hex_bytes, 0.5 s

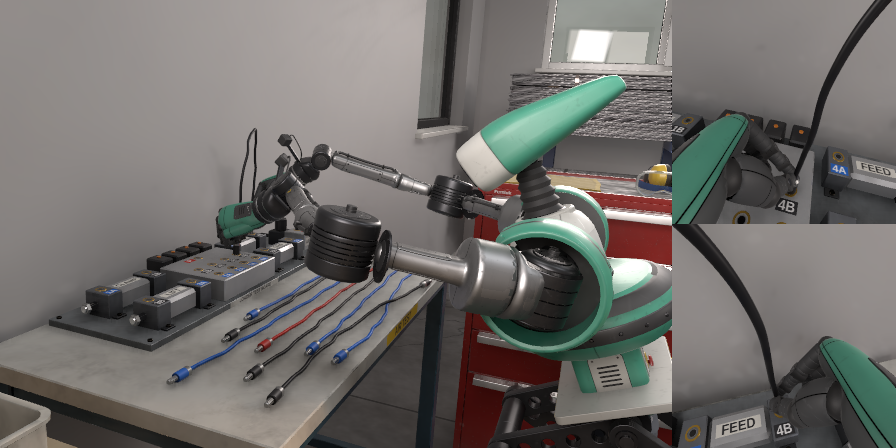R -192 304 1476, -47 79 -40, -60 5 80, 0, tips 15 39 125, 16 54 126, 6 45 62, -11 43 56, -22 42 50. L -205 316 1266, -13 73 67, 99 6 12, 0, tips 13 -40 124, 17 -50 125, 6 -44 70, -9 -40 62, -21 -40 56. Base. Camera 413, 1 21 98, 100 -5 0

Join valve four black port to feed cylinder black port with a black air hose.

7B18168537ED8107EFFFF7FF7FF80C800800800800800800800800800800800800800800800800800800FFF8037ED8008068087F4800800800800800800800800800800800800
